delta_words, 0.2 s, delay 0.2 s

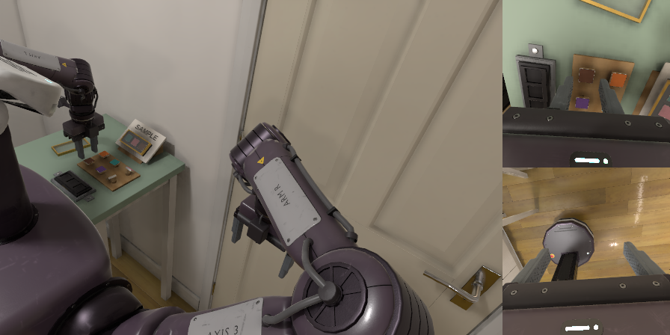R 113 566 451, 0 100 0, 79 0 -61, 110. L -407 741 921, 0 100 -1, 54 1 84, 39. Base. Camera 1663, 10 61 78, 99 -17 0

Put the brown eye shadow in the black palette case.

R near 1 tipaway 0 L left 2 down 7 away 1 cw 2 B500500500
